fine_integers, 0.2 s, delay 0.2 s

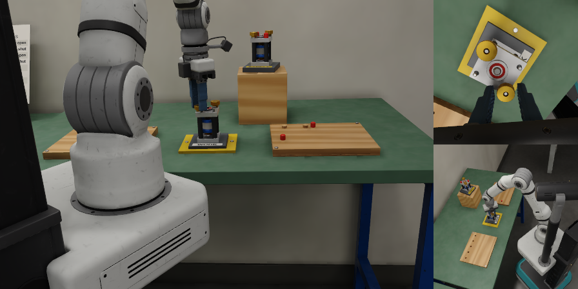R 474 188 120, 1 0 -100, -36 -93 0, 32. Base. Camera -334 -542 383, 72 61 -33, 63 -78 -4
47358,18843,12043,30856,-5745,104,3152,0,0,0

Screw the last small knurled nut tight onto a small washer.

47377,18880,11975,29987,9111,149,3152,15,2,1
